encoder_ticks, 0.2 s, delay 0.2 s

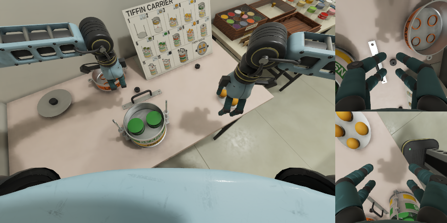R joints 102 63 -103 131 -88 85 72, 363 -199 160, 0 0 -100, -100 8 0, 65, tips 19 -41 131, 19 41 131, -19 41 131, -19 -41 131. L joints 100 48 -109 109 -97 77 79, 480 196 124, 15 7 -99, 94 29 16, 17, tips 18 17 131, 19 -16 131, -19 -16 131, -19 17 131. Torso joints 676. Base. Head 0 63. Camera 117 0 575, 45 0 -89, 0 -100 0
3205,2765,879,3539,1050,3011,2869,65,19,-41,131,19,41,131,-19,41,131,-19,-41,131,3184,2597,811,3293,940,2919,2952,17,18,17,131,19,-16,131,-19,-16,131,-19,17,131,676,0,0,2048,2048,2764

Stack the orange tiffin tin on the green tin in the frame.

3205,2764,879,3539,1051,3012,2869,66,19,-41,131,19,42,131,-19,41,131,-19,-41,131,3162,2625,770,3198,881,2846,2972,17,18,17,131,19,-17,131,-19,-17,131,-19,17,131,675,0,0,2048,2047,2762
